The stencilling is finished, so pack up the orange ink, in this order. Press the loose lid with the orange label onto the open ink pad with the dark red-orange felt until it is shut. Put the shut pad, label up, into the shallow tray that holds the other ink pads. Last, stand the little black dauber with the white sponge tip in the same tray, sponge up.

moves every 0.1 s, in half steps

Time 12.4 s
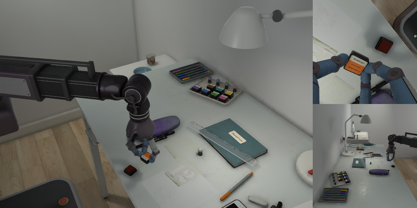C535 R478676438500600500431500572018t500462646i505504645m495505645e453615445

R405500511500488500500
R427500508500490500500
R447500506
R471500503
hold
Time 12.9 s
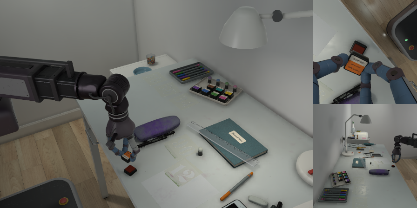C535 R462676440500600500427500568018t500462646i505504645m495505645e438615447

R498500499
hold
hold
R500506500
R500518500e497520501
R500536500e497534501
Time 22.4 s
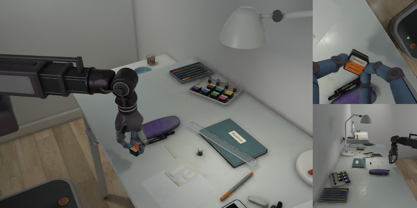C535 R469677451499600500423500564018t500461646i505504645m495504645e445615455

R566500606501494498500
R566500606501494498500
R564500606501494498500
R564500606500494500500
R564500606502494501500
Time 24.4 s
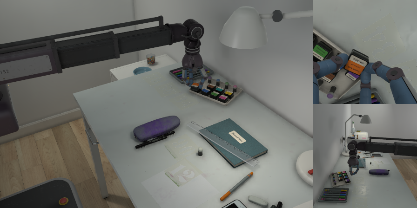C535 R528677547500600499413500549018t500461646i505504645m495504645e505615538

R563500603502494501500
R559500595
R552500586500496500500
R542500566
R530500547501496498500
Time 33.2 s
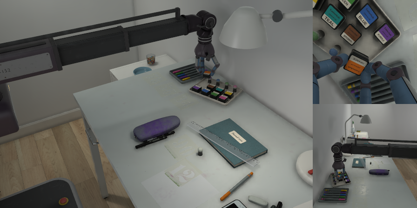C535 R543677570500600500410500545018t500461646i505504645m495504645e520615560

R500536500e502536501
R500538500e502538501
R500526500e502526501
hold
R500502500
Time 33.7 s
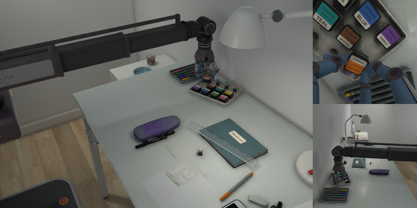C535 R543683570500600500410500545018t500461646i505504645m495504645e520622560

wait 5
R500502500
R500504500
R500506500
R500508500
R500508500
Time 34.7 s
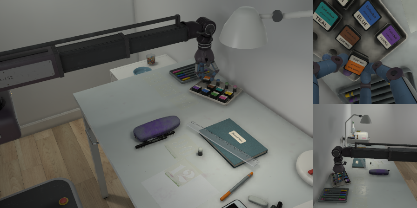C535 R543684570500600500410500545018t500461646i505504645m495504645e520623560

R500510500
R500510500
R500512500
R500512500
R500512500
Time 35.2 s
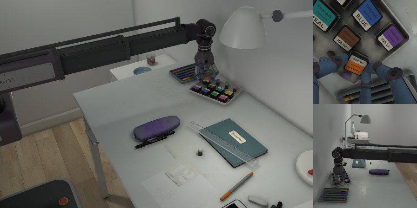C535 R543686570500600500410500545018t500461646i505504645m495504645e520625560

R500510500
R500510500
R500510500
R500508500
R500506500
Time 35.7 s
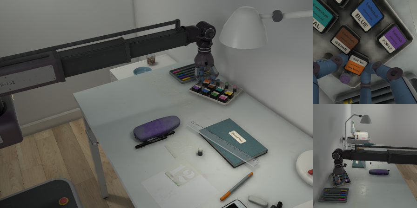C535 R543689570500600500410500545018t500461646i505504645m495504645e520627560

R500506500
R500500500
hold
hold
hold
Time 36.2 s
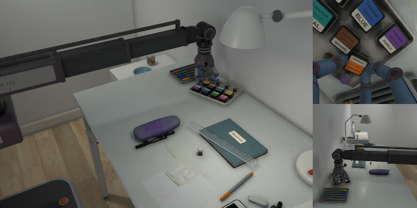C535 R543689570501600500410500545018t500461646i505504645m495504645e520628560

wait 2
Rt500531488i469480469m531480469
Rt500490500i501499499m499499499
Rt500485499i507503501m493503501
Rt500483499i507503502
Rt500492500
Rt500504501
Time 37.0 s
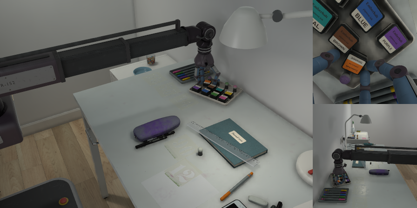C535 R543689570500600500410500545037t500445645i511506647m489507646e520628560

Rt500509501m499500501
Rt500508501
hold
hold
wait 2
R500498500
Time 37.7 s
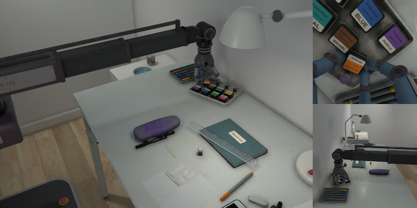C535 R543689570500600500410500545032t500455647i512507647m488507647e520628560

R500490500e500490500
R500474500e500474500
R500456500e500460500
R500442500e500448500
R500442500e500446500
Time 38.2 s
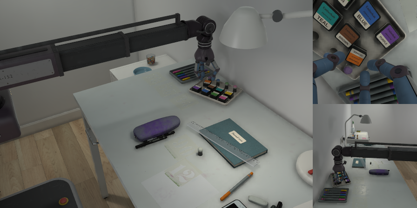C535 R543683570500600500410500545032t500455647i512507647m488507647e520621560

R500452500e500452500
R500470500e500470500
hold
hold
hold
R496500475500502500500t500504500i509505500m491505500
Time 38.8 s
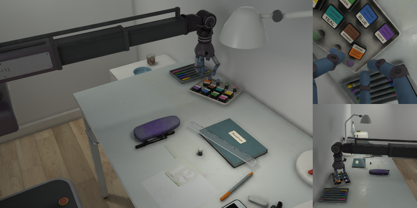C535 R543676570500600500410500545032t500455647i512507647m488507647e520615560

R492500446500506500500t500510500
R487500412500510500500t500512500
R484500395500510500500t500512500
R484500384500512500500t500512500
R484500379500512500500t500501500i498499499m502499499
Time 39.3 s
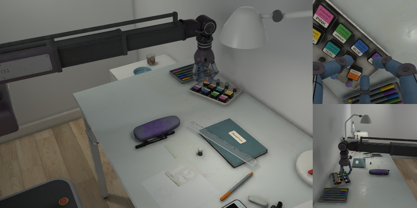C535 R540677552501600500414500550035t500470647i520511647m480512647e516615543

R484500379500512500500t500502499i495497498m506497498
R482500379500512500500t500504500i501501500m499500500
R481500381500512500500t500505499i498499499m502499499
R482500379499514502500t500505499i497499499m503499499
R484500379497512501500t500501501i502501501m498502501
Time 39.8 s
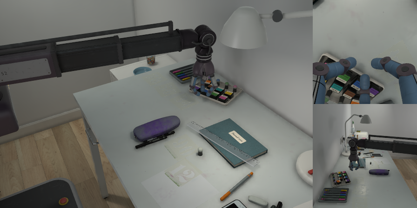C535 R536676525500600501419500559027t500476646i517510646m483510646e512615518

R484500379497512501500t500500501
R483500381498512499500i504502501m496502501
R483500381500512500500
R484500379500512500500
R482500379500512500500
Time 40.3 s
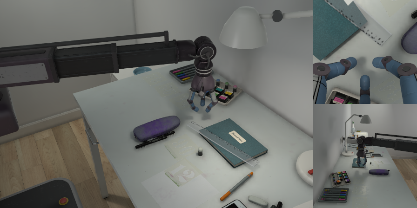C535 R532676498500600500425500566032t500476647i521512647m480512647e507615495

R482500379500514500500
R483500381500514500500
R483500381500512500500
R483500381498512499500
R484500390497510501500
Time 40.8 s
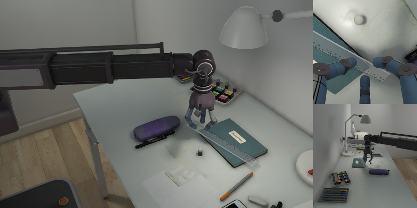C535 R528676470500600501432500573032t500476647i521512647m480512647e503615471

R486500404497510501500
R488500426500508500500
R492500446500506500500
R496500469
hold
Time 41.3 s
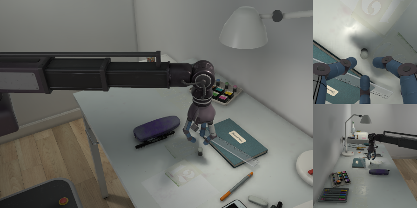C535 R526676454500600500436500577032t500476647i521512647m480512647e501615457

hold
hold
hold
R499510502e499510502
R500526500e499526502
R500544500e500542500
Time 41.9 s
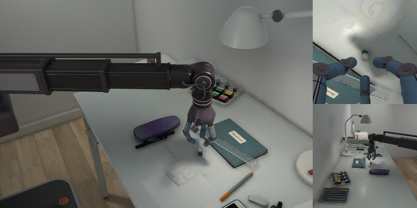C535 R526678454500600500436500577032t500476647i521512647m480512647e501617457

R500554500e500552500
R500550500e500550500
R500536500e500538500
R500518500
hold
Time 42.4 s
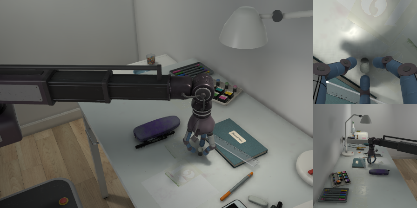C535 R526687454500600500436500577032t500476647i521512647m480512647e501626457

hold
Rt500502500i499499500m501499500
Rt500505500i496498500m504497500
Rt500505500
Rt500505500i496498500m504498500
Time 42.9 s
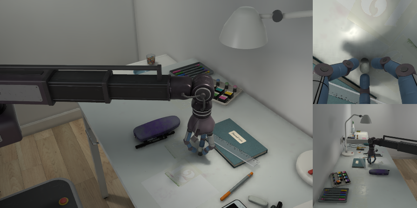C535 R526687454500600500436500577025t500480647i518510647m482510647e501626457

Rt500505500i496497500m505498500
Rt500505500i496497500m504498500
Rt500505500i495497500m505497500
Rt500505500i495498500m505497500
Rt500502499i497499499m502498499
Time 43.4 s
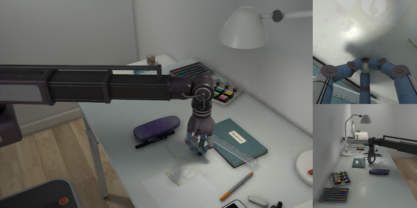C535 R526687454500600500436500577014t500486648i514508648m487508648e501626457

Rt500504497i494497496m506496496
Rt500504497i494496496
Rm506497497
hold
hold
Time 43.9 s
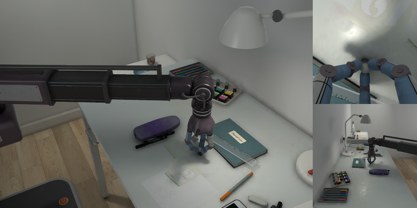C535 R526687454500600500436500577013t500486646i513507646m488507646e501626457

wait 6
R500498500
R500486500e500486500
R500468500e500468500
R500450500e500454500
R500442500e500446500
R500446500e500446500
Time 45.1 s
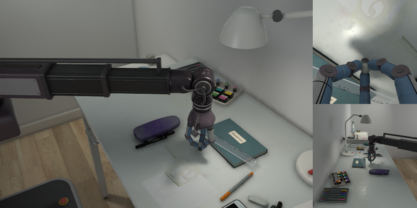C535 R526680454500600500436500577013t500486646i513507646m488507646e501619457

R500460500e500460500
R500478500
hold
hold
R503502527
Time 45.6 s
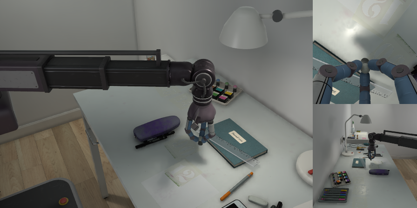C535 R526675454500600500436500577013t500486646i513507646m488507646e501613457

R507500558
R511500593
R513500613
R515500624
R516500629
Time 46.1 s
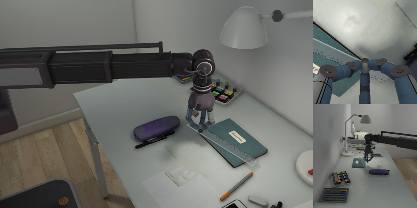C535 R528675473500600500436500577012t500486646i513507646m488507646e503614474

R516500629
R516500629
R514500628
R514500628
R514500628
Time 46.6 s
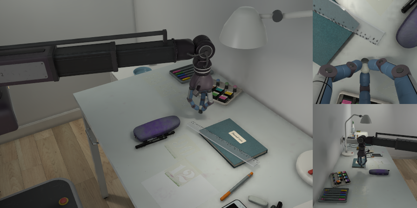C535 R531675500500600500436500577012t500486646i513507646m488507646e507614499

R516500629
R516500629
R516500629
R514500628
R514500628
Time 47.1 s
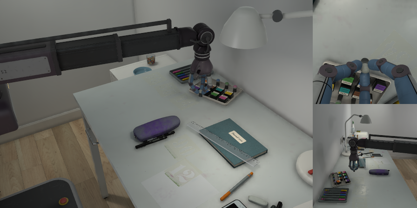C535 R535675532500600500436500577012t500486646i513507646m488507646e511614525

R514500628
R514500626
R513500617i496497497
R512500602
R510500580
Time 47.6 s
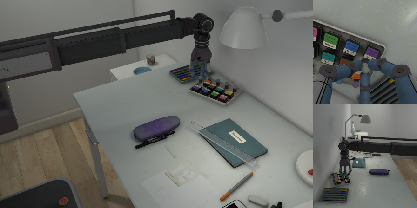C535 R538675559500600500436500577013t500486646i513507646m488507646e515614549

R507500558
R506500532
hold
R501500504
hold
R500500500500502500500
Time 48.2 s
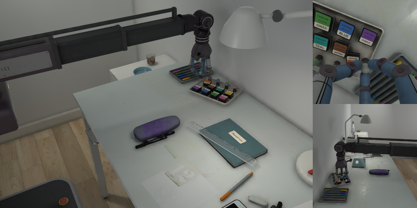C535 R539675567500600500436500577013t500486646i513507646m488507646e516614556

hold
hold
R498500499
R496500499
hold
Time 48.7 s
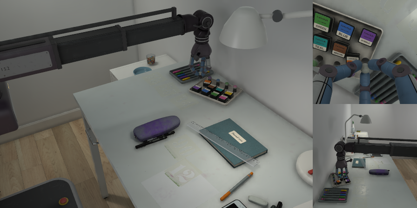C535 R539675567500600500437500578013t500486646i513507646m488507646e516614556

hold
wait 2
R498510499e498510499
R498526499e498526499
R500544500e498542499
R500550500e500550500
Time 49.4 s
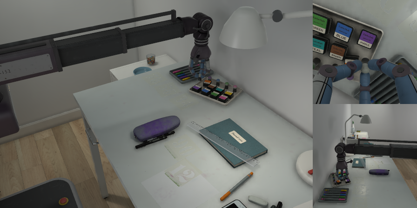C535 R538679566500600500437500578013t500486646i513507646m488507646e516617556

R500546500e500546500
R501528498e500530500
hold
hold
R500500500i496498499m505497497
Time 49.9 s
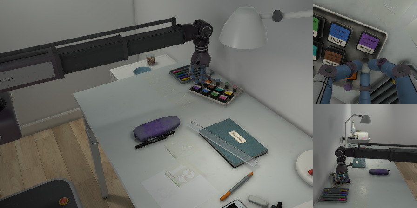C535 R539685566500600500437500578013t500486646i513507646m488507646e516623556

hold
hold
hold
hold
R500502500
R500504500
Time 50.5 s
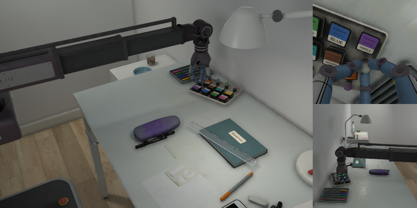C535 R539685566500600500437500578013t500486646i514507647m488507646e516624556

R500508500
R500508500
R500508500
R500506500
hold
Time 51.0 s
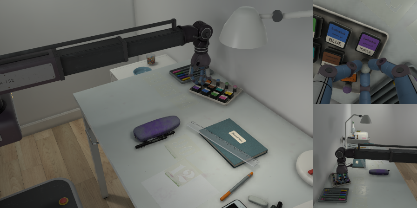C535 R539687566500600500437500578013t500486646i514507646m488507646e516625556

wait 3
Ri495497498
hold
hold
Rt500502499i496498498m503497498
Rt500501500i499499500m501499500
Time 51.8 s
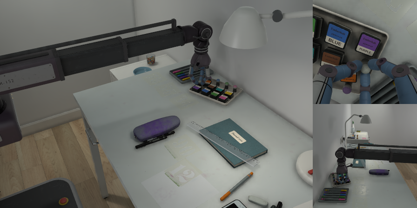C535 R539687566500600500437500578012t500487646i514507646m488507646e516625556

Rt500499500i501500500m499500500
Rt500499500i501501500m499501500
Rt500498500i501501500m499501500
Rt500498500i502502500m498502500
Rt500497500i503502500m498502500
Ri502501500
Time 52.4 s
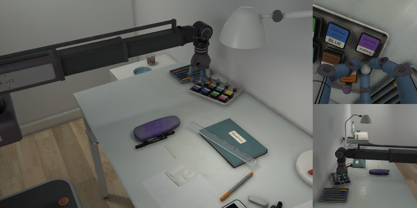C535 R539687566500600500437500578019t500483646i517509647m485509646e516625556

Rt500498500i501501500m498501500
Rt500498500
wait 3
R500496500
R500482500e500482500
R500464500e500466500
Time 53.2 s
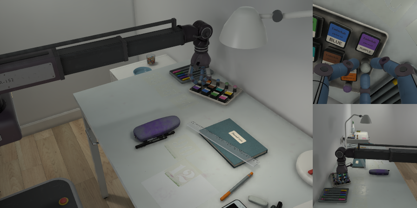C535 R539686566500600500437500578023t500480646i518509647m483510646e516625556

R500448500e500452500
R500440500e500446500
R500440500e500446500
R500450500e500450500
R500468500e500468500
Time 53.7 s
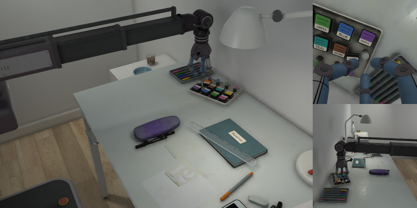C535 R539674566500600500437500578023t500480646i518509647m483510646e516613556

R500486500
hold
hold
hold
R460500481t500498500i501501499m498500500
R421498465t500493500i506504499m493503500
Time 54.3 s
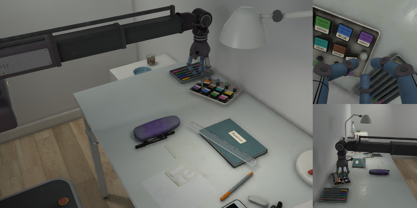C535 R535673565500600500437500578025t500479646i518510646m482510646e515611555

R390498450t500488500i510507500m489506500
R392498453t500489500i510506500m490506500
R425502467
Ri503502500
hold
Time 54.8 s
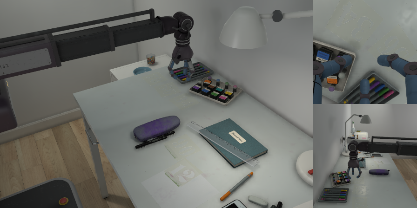C535 R518673557500600500437500578050t500467646i528516646m472516646e495611547

hold
hold
hold
hold
hold
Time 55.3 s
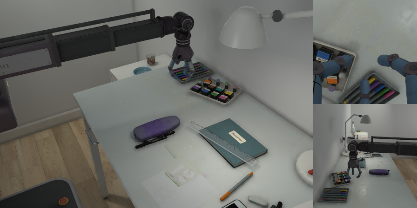C535 R518673557500600500437500578050t500467646i528517646m471516646e495611547

hold
hold
hold
hold
hold
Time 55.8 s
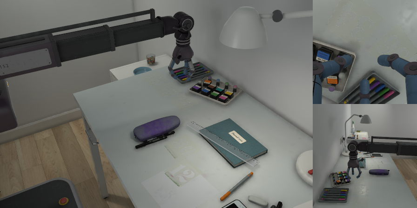C535 R518673557500600500437500578050t500467646i528517646m471516646e495611547

done
